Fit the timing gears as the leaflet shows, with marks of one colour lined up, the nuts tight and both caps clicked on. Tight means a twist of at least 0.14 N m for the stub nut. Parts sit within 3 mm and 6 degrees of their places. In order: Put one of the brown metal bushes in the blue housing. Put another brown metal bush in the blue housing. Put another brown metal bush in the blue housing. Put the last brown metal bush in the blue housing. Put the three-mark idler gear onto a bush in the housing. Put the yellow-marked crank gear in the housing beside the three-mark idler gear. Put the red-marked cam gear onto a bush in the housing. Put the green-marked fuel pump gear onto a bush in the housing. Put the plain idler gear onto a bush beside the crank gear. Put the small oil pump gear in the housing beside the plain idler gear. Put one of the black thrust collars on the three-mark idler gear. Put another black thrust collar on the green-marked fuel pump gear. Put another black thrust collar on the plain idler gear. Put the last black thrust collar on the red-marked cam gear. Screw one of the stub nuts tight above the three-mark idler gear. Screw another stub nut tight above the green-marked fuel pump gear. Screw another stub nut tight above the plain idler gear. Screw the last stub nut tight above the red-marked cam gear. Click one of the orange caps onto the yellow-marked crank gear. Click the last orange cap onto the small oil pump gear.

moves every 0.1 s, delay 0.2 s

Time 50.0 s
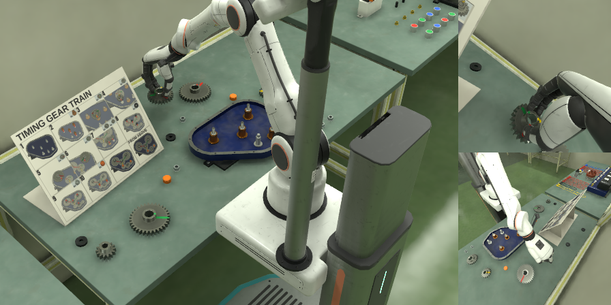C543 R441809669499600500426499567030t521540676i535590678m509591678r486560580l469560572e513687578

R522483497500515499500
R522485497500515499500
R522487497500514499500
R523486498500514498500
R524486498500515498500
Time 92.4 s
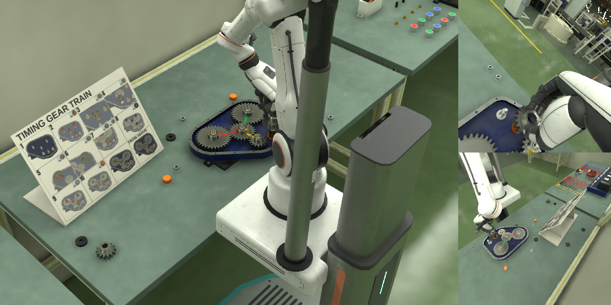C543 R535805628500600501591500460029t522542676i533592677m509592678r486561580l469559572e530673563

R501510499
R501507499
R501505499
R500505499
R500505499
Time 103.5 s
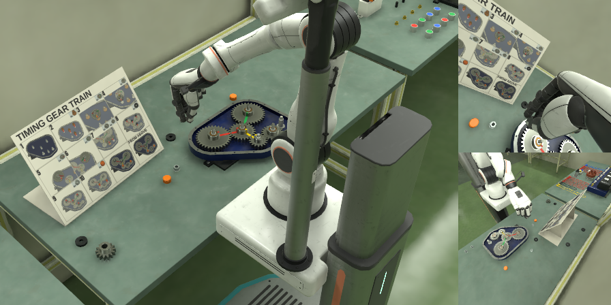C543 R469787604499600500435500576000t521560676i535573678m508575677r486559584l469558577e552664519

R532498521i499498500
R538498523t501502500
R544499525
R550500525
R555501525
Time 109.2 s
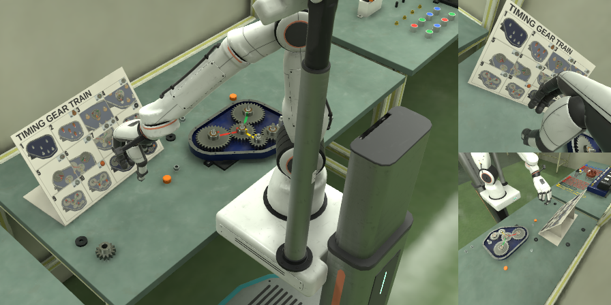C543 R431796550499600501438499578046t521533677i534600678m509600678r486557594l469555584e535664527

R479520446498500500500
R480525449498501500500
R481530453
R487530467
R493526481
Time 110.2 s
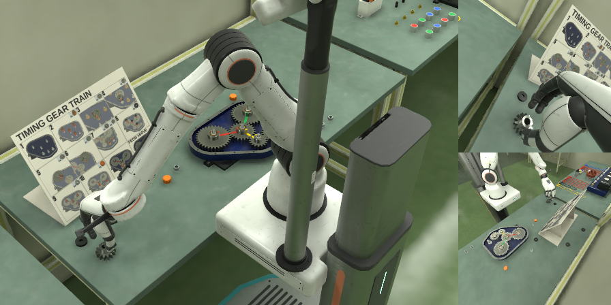C543 R414819509500600500439500579046t521533677i534600678m509600678r486557594l469555584e502676510

hold
hold
R501499501
R502499502
hold
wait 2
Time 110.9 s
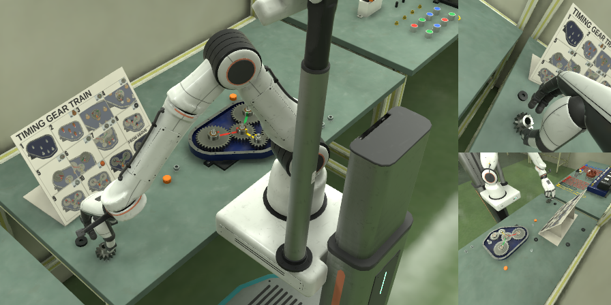C543 R414820509500600499439500579046t521533677i534600678m509600678r486557594l469555584e502676510

R500506501500501500500t500505500i500495500m500495500
R500512501
R500514501t500505500i500494500m500495500
R500511500500500501500t500504500i500494500m500495500
R501507500t500504500i500494500m500495500
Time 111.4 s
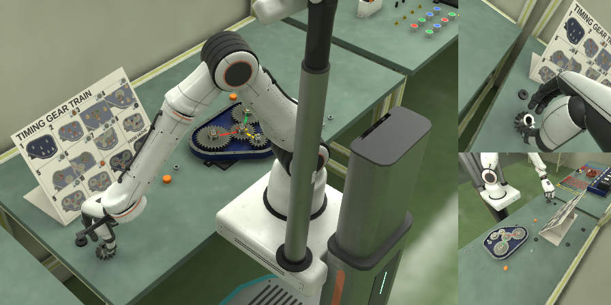C543 R414822509500600499439500580041t521535677i534598678m509598678r486557594l469555584e500677510

Rt500504500i500494500m500495500
Rt500504500i500494500m500499500
Rt500504500i500494500
Rt500506499i499496499m500496499
Ri499497498r500500498l501501499
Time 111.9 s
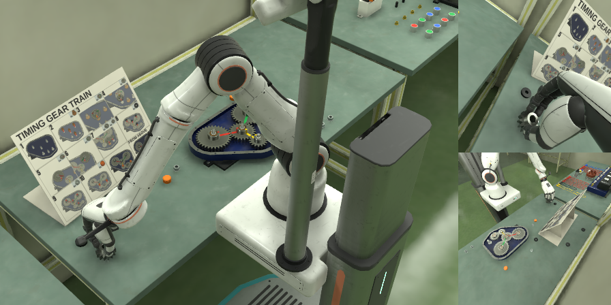C543 R414826509499600499440500580027t522542677i534588679m509591678r486557594l469555584e498679509

Rr500500497l501501498
Rt501508498i500496499m500495499r500501497l501501497
R501499501i500495499r500501497
R501496501t501509498r500501497l500500497
R501490502t501510497i499495499m499495498r499501497
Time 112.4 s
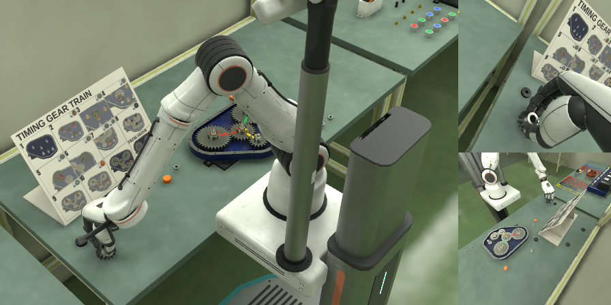C543 R414826509499600499439500580023t521543677i533587678m509589678r486557591l470556583e498679509

R503476507t501512497i499494499m499494498l500501498
R507463515m499493497r500500498
R513459529500499500500t500513497i499493498m500492497
R518463542t501514497r500500499l501500499
R521469550t501515496i498493498m500492497
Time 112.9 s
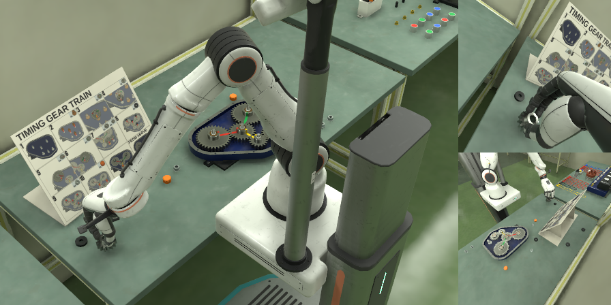C543 R415817512499600499440500580021t522544676i534585678m509588678r486558587l469557579e505674512

R522475552500499500500t501516495m500491496
R523479554t501517495i498492497
R523481555
R524484555501500499500t501519495i499491497m499490496r500501499l500500499
R525485555
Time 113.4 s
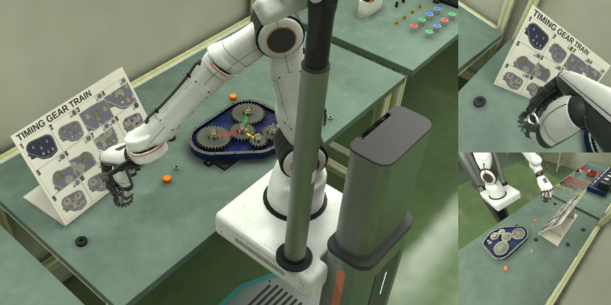C543 R426801539499600498438500578021t522544676i534585678m509588678r486558586l470557578e527665525

R526486555502500500500t501521494i498490497m499489496r500501498
R528487554
R532488553501499500500t501522493m500488495l501501499
R533488551t501523492i498489496m500487494
R533490545
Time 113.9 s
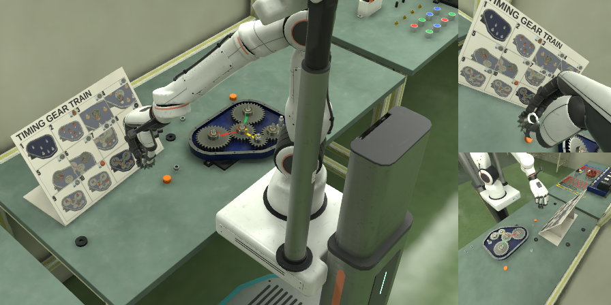C543 R440793569499600499437500577020t521545677i534585678m508588678r486559585l469557577e543664527

R533491540t502525492i498488496m499486494r499500499l500500499
R532492535502500499500t502526491r499500498
R529493530
R527494526t502528490i497487495m500485493l501501499
R527494524
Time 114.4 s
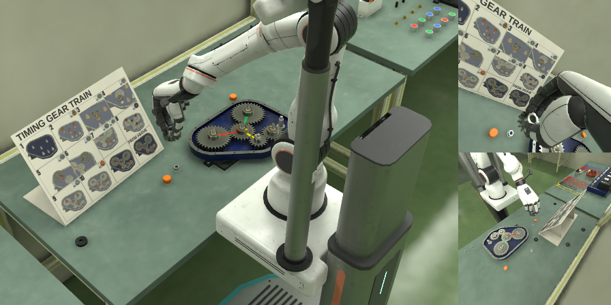C543 R457789594498600499436500577020t521545676i534584678m508588678r486559583l469558576e551664522

R528495523501499500500t502529490i497486495m500484493r500501499
R528496522t502531489l500500499
R531497522
R533497521t502532488i497485495m499483492r500501498l500500499
R536498521500499499500t503533488m499482492
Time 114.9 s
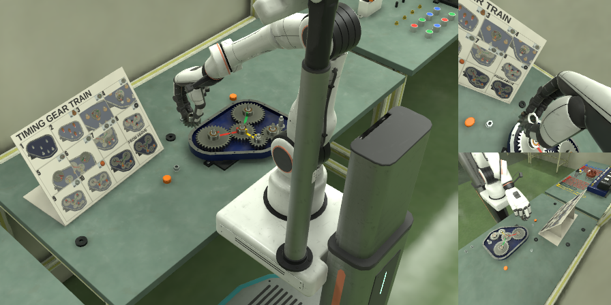C543 R472786607498600500435499576020t521545676i534584678m509588678r486560582l469559575e551665517

R540499523t503534487i497484494
R546499524
R551500524501499498500t503535486m498481491l501501499
R555502524
R558504524
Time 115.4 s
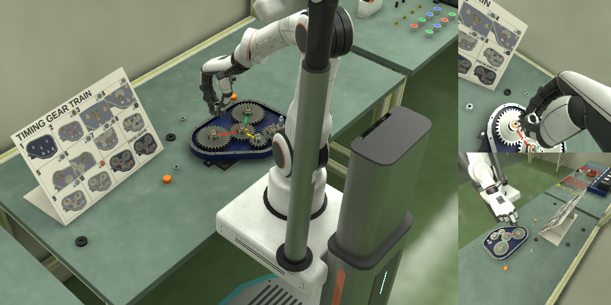C543 R493786619498600500435499576019t521545676i534584678m509588678r486561581l469559573e548664516

R558506524500499499500
R557511523
R554517522
R550525521499499497500
R542531517
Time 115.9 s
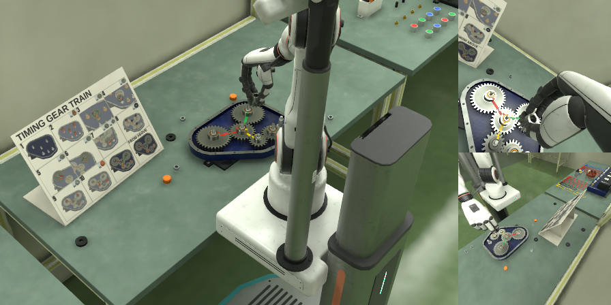C543 R524788633498600501434498575019t521546676i534585678m508587678r486561580l469560573e544664527

R527531511500499498500
R514526505
R505518501
R501510499t502534487i497483494r500501499
R499503498
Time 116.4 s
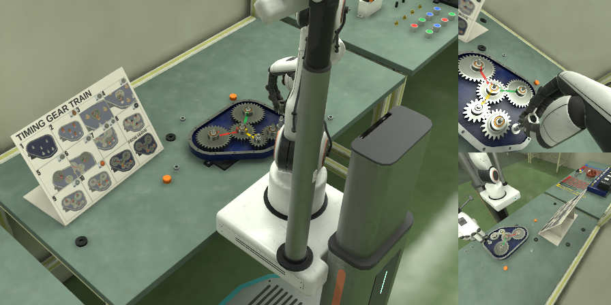C543 R544803641499600500433500574019t521546676i534585678m508587678r486561580l469560573e550667549

hold
R499499499
hold
hold
hold
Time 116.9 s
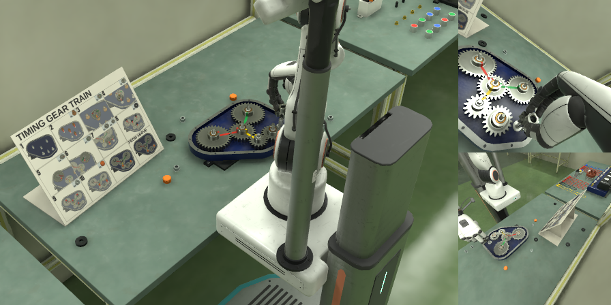C543 R544806641500600500433500574019t521546676i534585678m508587678r486562580l469560572e551667550

R499499499
R498499498
hold
R500499499
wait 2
R500501499500499502500t501534487m500480490
R500504499500497505500
